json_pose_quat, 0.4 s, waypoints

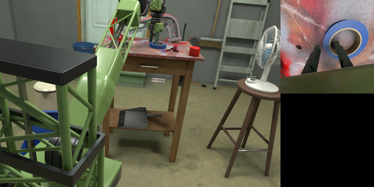R 1055 11 865, 0 0 -100, -52 -85 0, 45. Base. Camera -429 -343 1203, 87 24 -43, 31 -95 8
{"arm": {"position": [1.055, 0.011, 0.865], "rotation": [0.000, -0.963, 0.270, -0.001], "gripper": 0.045}, "base": [0.000, 0.000, 0.000]}

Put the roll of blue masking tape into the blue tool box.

{"arm": {"position": [1.055, 0.011, 0.854], "rotation": [0.001, -0.963, 0.270, -0.001]}}
